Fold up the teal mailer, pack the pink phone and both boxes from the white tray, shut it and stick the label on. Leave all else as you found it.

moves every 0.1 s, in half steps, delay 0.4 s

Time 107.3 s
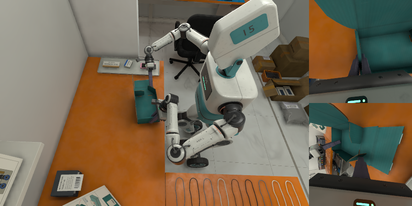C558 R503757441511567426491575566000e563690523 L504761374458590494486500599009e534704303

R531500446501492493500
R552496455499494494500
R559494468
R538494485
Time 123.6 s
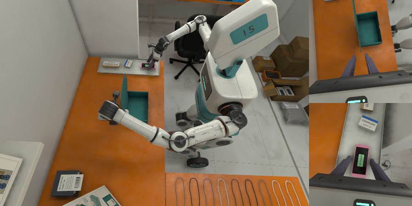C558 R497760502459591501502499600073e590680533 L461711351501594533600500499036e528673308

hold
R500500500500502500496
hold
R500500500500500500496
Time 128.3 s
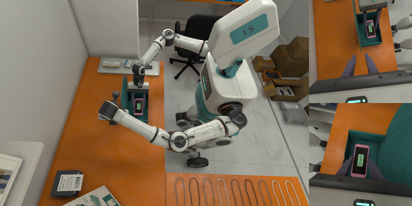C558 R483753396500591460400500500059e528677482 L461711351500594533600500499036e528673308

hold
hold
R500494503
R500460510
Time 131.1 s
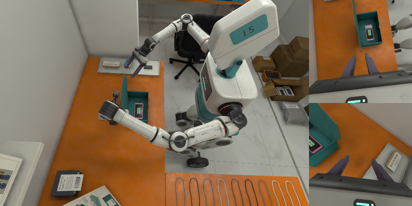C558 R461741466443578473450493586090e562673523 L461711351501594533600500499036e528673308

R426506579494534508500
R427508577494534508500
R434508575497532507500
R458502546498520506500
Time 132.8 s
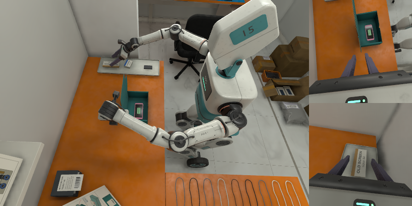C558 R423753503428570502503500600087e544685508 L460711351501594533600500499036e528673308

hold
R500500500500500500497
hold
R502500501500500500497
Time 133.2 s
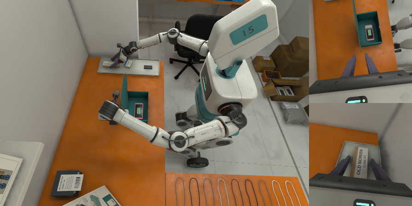C558 R421760504428569502503500600081e541689504 L461711351500594533600500499036e528673308

hold
R500498500500500500497
hold
R500500500500500500497
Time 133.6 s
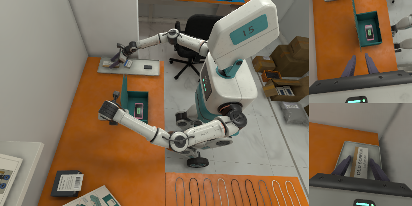C558 R421760503428569502503500600075e541690504 L461711351501594533600500499036e528673308

hold
R500500500500500500497
hold
R500500500500500500497
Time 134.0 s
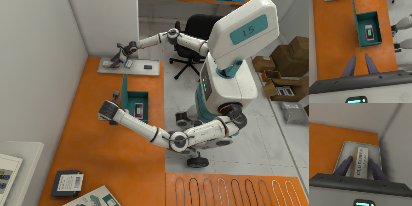C558 R421759503428570502503500600069e541689504 L461711351501594533600500499036e528673308

hold
R500500500500500500497
hold
R500496500
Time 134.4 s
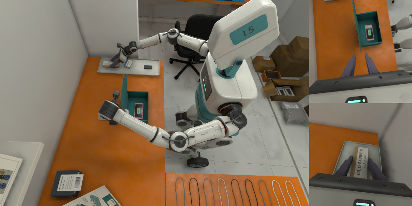C558 R421760503428570502503500600063e541689504 L461711351501594533600500499036e528673308

R500478500e502482504
R505460494500498500500e506468512
R532460464500486500500
R563468432500472500500
R578474419500466500500
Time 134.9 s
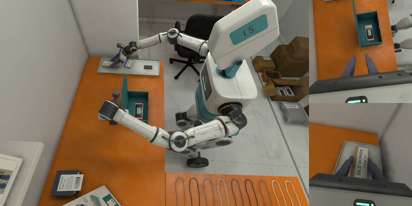C558 R421759503428570502503500600059e541689504 L461711351501594533600500499036e528673308

R582476417500464500500
R584480416498464499500
R584480416498466499500
R584482416498466499500
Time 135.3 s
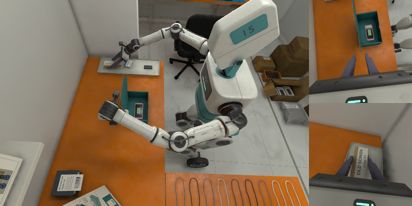C558 R428751496428569495492500600059e547682512 L460711351501594533600500499036e528673308

R584482416498464499500
R583482413498462499500
R583480413500462500500e526492513
R582480415500464500500e521492509
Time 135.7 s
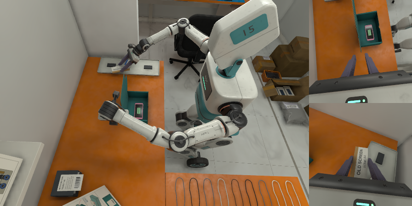C558 R446747478432569476467500594059e559679521 L461711351501594533600500499036e528673308

R584480416498464499500e515496507
R576482412498462499500e504500501
R563484409500462500500e487500494
R546494406500460500500e465500482 Le500498500
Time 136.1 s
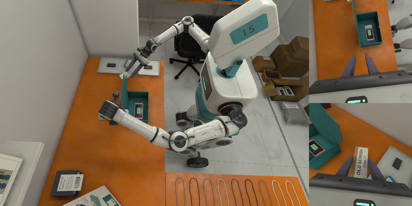C558 R464743460441569459443500582059e566678526 L461711351501594533600500499036e528672308

R531498404498460499500
R520498405500462500500
R514498406500462500500
R513500408500462500500
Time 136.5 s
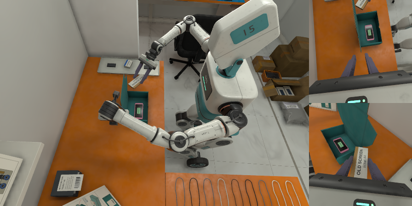C558 R481739441454570445423500564059e567678526 L461711351501594533600500499036e528672308

R509502409500462500500
R505504411500462500500
R503502417499464502500
R500500449499478502500
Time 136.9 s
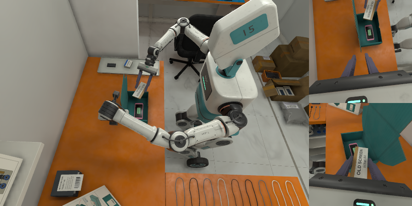C558 R486738420473570434408500538059e555678518 L461711351501594533600500499036e528672308

R500500484
hold
hold
hold
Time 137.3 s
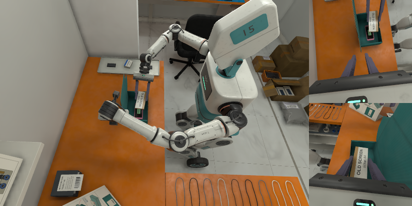C558 R487739400493570429401500510059e541683505 L461711351500594533600500499036e528672308

hold
R484530495500494500500e485516477
R470562486500488500500e473534457
R475580483
R490580484500498500500
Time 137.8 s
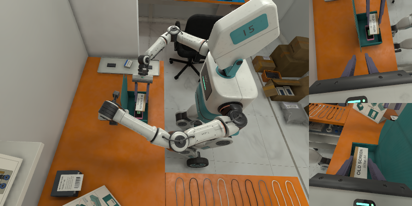C558 R487739398495570428400500507059e539683503 L461711351501594533600500499036e528672308

R498560490
R500540497500500500512
R500518500
hold
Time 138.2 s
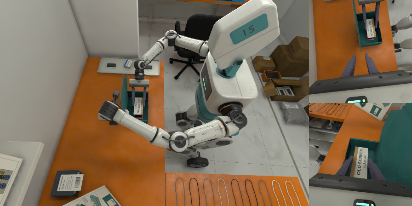C558 R483750395499570428400500501059e536690497 L460711351501594533600500499036e528672308

hold
R500494503
R500464510
R501432518
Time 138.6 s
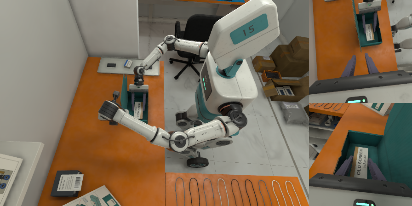C558 R483760394499569428400500501070e535695494 L461711351501594533600500499036e528672308

R500416523
R501420527500502500500
R504448542503514497500
R508478560505528497500e538462554
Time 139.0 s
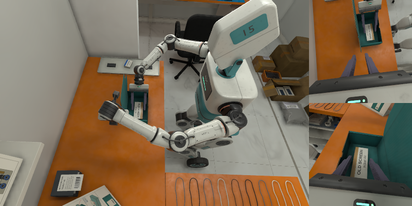C558 R483757395499569428400500501071e536693495 L460711351501594533600500499036e528672308

R506494569507536495500e547462559
R502494571505536494500
R497496570505536494500
R496498572505536494534
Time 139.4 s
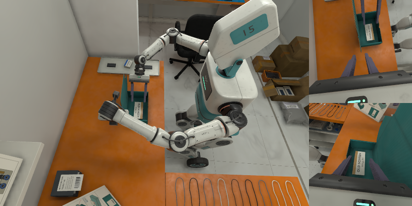C558 R483741402496570429400501506071e539685502 L461711351501594533600500499036e528672308

R495498573503536493500
R493500572505536491500
R493502572506534492500
R493502572506534492500
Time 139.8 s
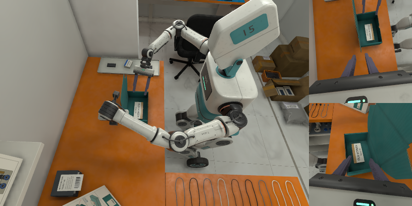C558 R484739418480573435406503534071e550678514 L461711351501594533600500499036e528672308

R489504574505536491500e530484517
R485506576505536491500
R481508575506536492500
R479510573506536492500
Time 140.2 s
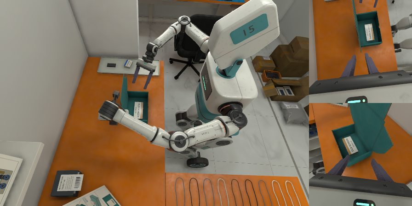C558 R482739432469576444417507555087e559675521 L461711351501594533600500499036e528672308

R478506575505536494500
R478506575506536492500
R478506575506536492500
R475506575506536492500
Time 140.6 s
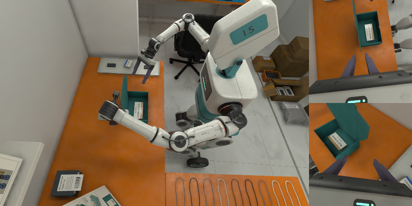C558 R479740450459581458438509578105e565673524 L461711351501594533600500499036e528672308

R474508577505536494500e497488497
R474508574505536494500e489492494
R472506573506536492500e488492493
R472508575506536492500
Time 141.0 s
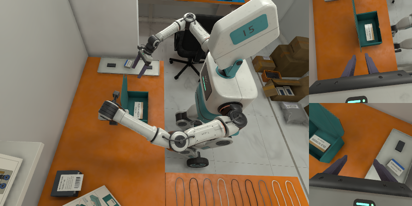C558 R474742466454585474462508592105e567673526 L461711351501594533600500499036e528672308

R471506574505536494500
R471508574505536494500
R471506574506536492500
R476504568506534492500
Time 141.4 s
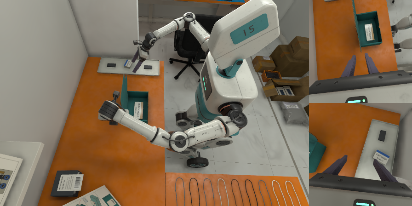C558 R469744483454588490490506599105e565671524 L461711351500594533600500499036e528672308

R486502540505520497500
R496500515
hold
R500500500
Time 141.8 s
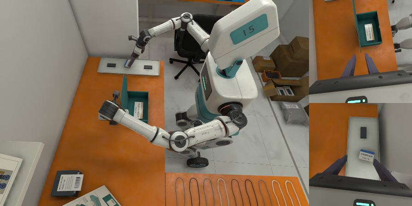C558 R462745500459591505518502598105e560670521 L461711351500594533600500499036e528672308

hold
hold
R492528501500500500497
R483556505
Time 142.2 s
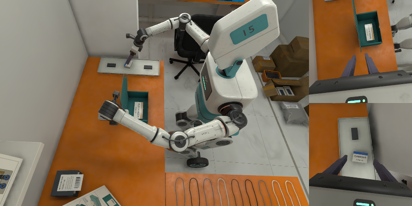C558 R460745505461591511526500596105e557670520 L461711351500594533600500499036e528672308

R485562506
R487552503
R490542502e488508490
R495534503499500502497e492504494
R499518502e498504499
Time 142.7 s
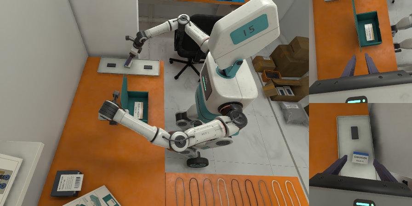C558 R459751506461592511526500596105e555673518 L461711351500594533600500499036e528672308

R502508501500500500497e502506501
hold
R500500500500500500497
hold
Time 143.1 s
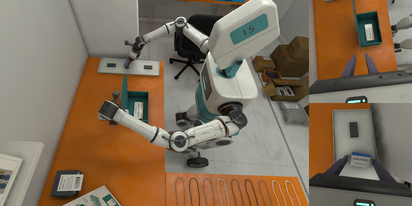C558 R456761506461591511526500596099e552675516 L461711351500594533600500499036e528672308

R500498500500500500497
hold
R500500500500500500497
hold
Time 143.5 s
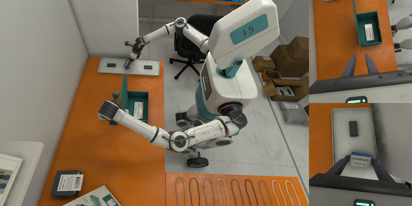C558 R457762506461591511526500597093e552676516 L461711351501594533600500499036e528672308

R500500500500500500497
hold
R500500500500500500497
hold
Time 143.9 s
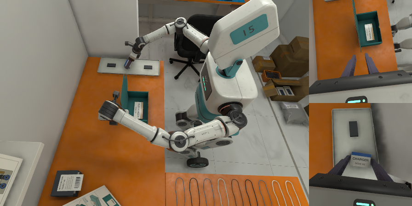C558 R457762506461591511526500597087e552676516 L461711351501594533600500499036e528672308

R500500500500500500497
hold
R500500500500500500497
hold
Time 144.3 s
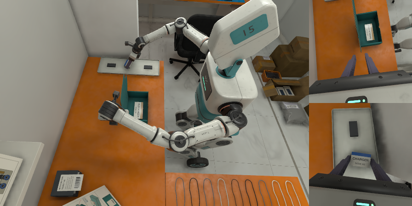C558 R457762506461591511526500597081e552676516 L461711351501594533600500499036e528672308

R500500500500500500497
hold
R500496500
R500478500
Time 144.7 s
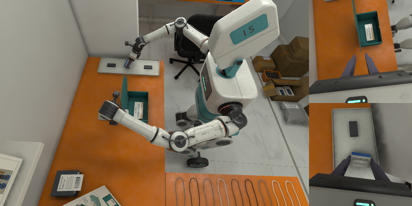C558 R457762506461591511526500597075e552676516 L461711351501594533600500499036e528672308

R502460494500498500500
R516462464500484500500
R528472433500470500500
R537476419500462500500
R540476416500460500500
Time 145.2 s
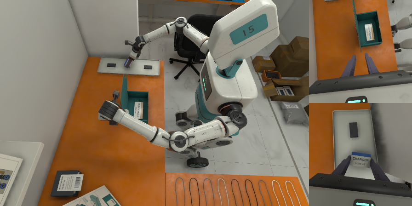C558 R457759506461591510526500597074e553675517 L461711351501594533600500499036e528672308

R541476417500462500500
R538474418498462499500e507486503
R538476418500462497500e504484501
R540478416500462500500e503488500
